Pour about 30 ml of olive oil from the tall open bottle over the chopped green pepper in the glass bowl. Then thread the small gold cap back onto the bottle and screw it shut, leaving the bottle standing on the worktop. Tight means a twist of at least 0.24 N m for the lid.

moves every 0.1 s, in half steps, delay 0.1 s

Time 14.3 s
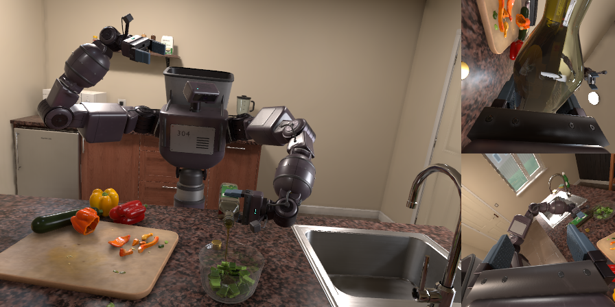C513 R433485542595522477470538413094e340546544 L504592476401501514500400507062e566543539

hold
hold
hold
hold
hold
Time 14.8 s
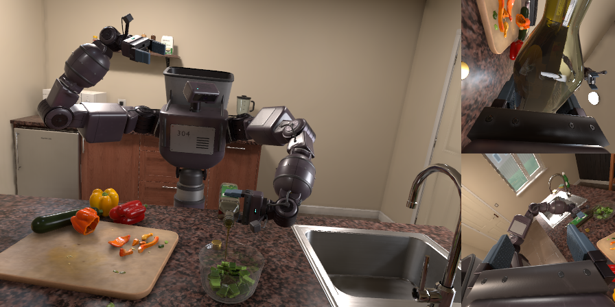C513 R433485542595522477470538413094e340546544 L504592475401501514500400507062e566543539

hold
hold
hold
hold
hold
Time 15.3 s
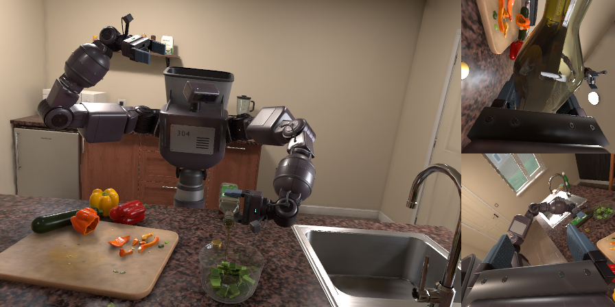C513 R433485542595522477470538413094e340546544 L504592475401501514500400507062e566543539

hold
hold
hold
hold
hold
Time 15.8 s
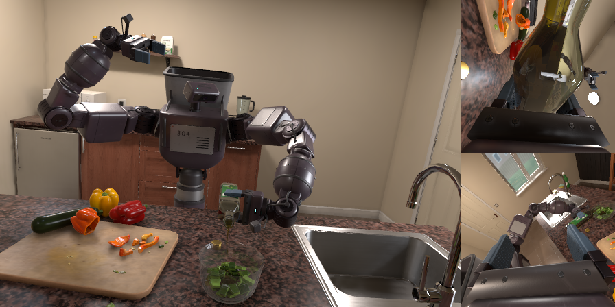C513 R433485542595522477470538413094e340546544 L504592475401501514500400507062e566543539

hold
hold
hold
hold
hold
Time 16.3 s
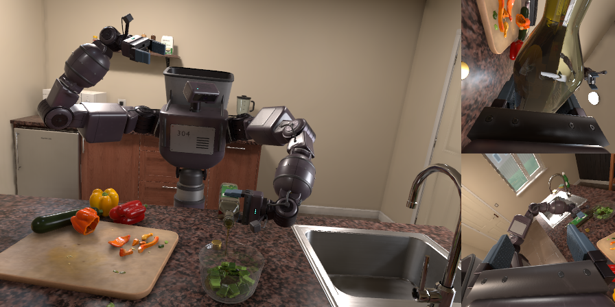C513 R433485542595522477470538413094e340546544 L504592475401501514500400507062e566543539

hold
hold
hold
hold
hold
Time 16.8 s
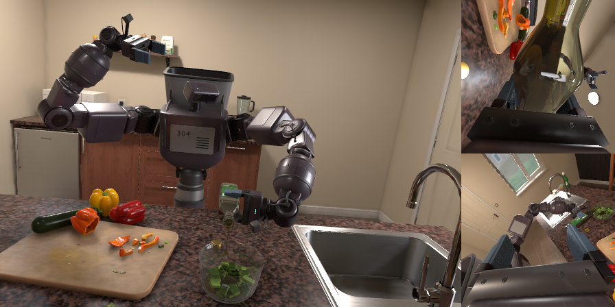C513 R433485542595522477470538413094e340546544 L504592475401501514500400507062e566543539

hold
hold
hold
hold
L500500500497500501500
